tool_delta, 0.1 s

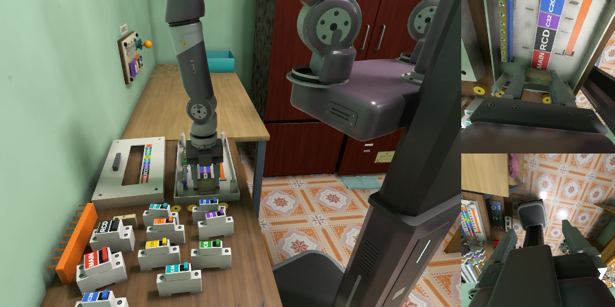R 337 132 1030, 0 100 0, 89 0 46, 94. L -60 460 609, 2 100 0, 99 -2 12, 49. Base. Camera 502, 1 52 86, 100 -2 0

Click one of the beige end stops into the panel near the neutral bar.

R500501500500500500500 L500501510500500500490 B500500500
